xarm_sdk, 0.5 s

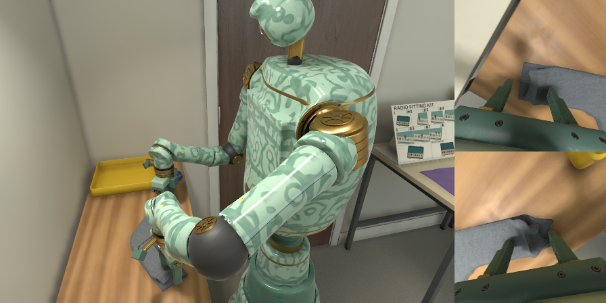R 397 -191 23, 2 2 -100, -51 -86 -3, 64. L 399 130 34, 1 0 -100, 43 -90 0, 64. Base. Camera 368 690 696, -19 -86 -48, -98 22 0
right.set_servo_cartesian([397.2, -190.9, 23.1, -178.4, -0.3, -30.5])
right.set_gripper_position(497)
left.set_servo_cartesian([399.3, 130.1, 34.5, 179.8, -0.6, 25.5])
left.set_gripper_position(492)
base.move(0.0, 0.0, 0.0)

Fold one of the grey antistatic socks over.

right.set_servo_cartesian([390.5, -201.2, 12.3, -176.2, -0.5, -30.3])
left.set_servo_cartesian([373.1, 198.7, 65.7, 179.0, -3.3, 20.6])
base.move(-0.1, 0.0, 0.0)
